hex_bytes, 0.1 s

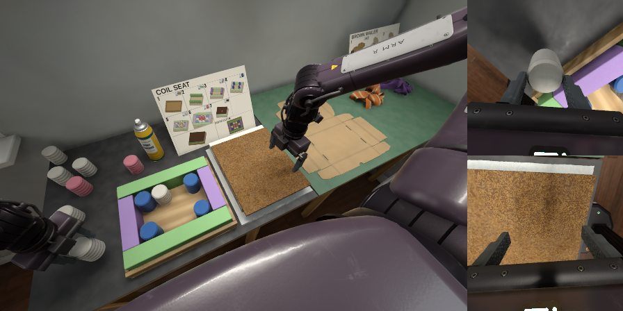R 176 516 374, 0 100 0, 54 0 -84, 110. L -411 540 91, 0 100 1, 34 -1 94, 56. Base. Head -25 54. Camera 691, 0 81 59, 100 0 0

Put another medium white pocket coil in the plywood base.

8008008008008008000007799037A68008008008BC800800800800800
